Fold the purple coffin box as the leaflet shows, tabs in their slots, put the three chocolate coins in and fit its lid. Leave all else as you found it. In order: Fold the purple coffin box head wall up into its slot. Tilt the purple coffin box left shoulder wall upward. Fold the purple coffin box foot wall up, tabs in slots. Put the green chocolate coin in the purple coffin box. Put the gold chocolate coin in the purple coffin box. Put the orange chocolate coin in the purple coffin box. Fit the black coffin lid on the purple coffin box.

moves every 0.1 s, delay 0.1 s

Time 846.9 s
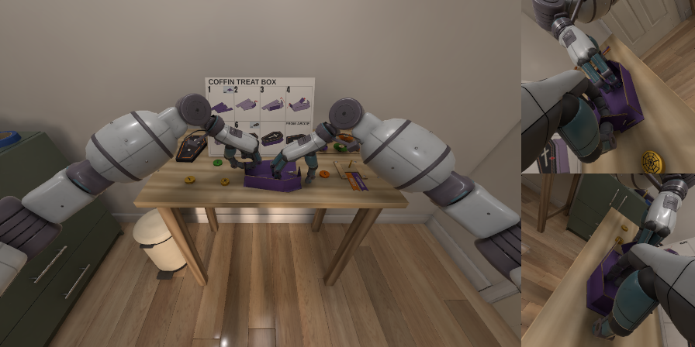C540 R527605371497600502400497505081t521506653i530609655m506606654e625584293 L487601379509598519400509498000t524457633i529439634m509444578e378579300 E500540

Rt500505500m500495501 L503506492506501504500
Rt501504500i500497500m500499501
R503521501499500495500m500502501
Rm500505501
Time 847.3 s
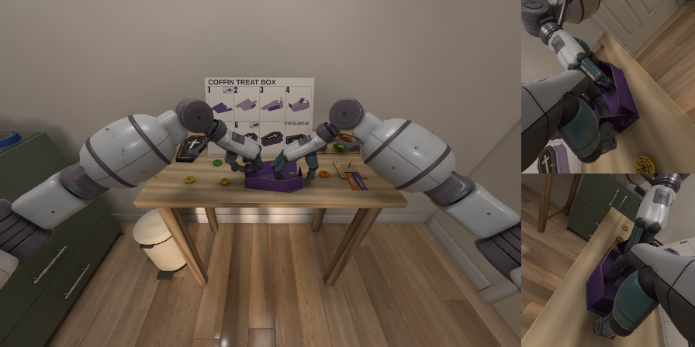C540 R527605370498600501400498505074t520509653i530608654m506599654e625584293 L488601376505596526400505500000t524457633i529439634m509444578e375579298 E500540

Rt502503501m499506502
Rt502502501m499508502
Rm499509502
Rm499510502
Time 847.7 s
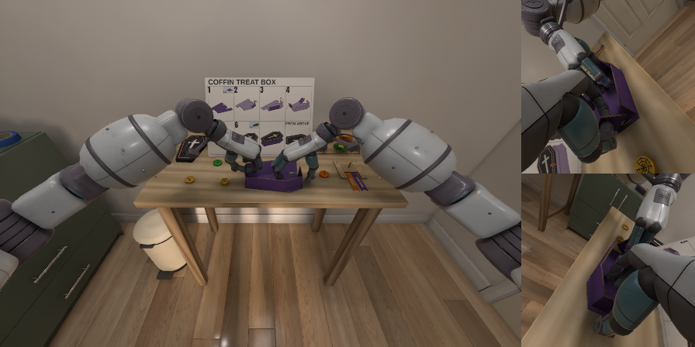C540 R528605370498600501400498505075t521510653i530609654m506601654e625584293 L488601376505596526400505500000t524457633i529439634m509444578e375579298 E500540

Rt502500500m500511502
Ri500495501m500512502 Lt503490497
Rm500513502 L500504502500499500500
R500521501t503499500m500514502 L500504501502498498500
Rt503498500 L500504500504497497500
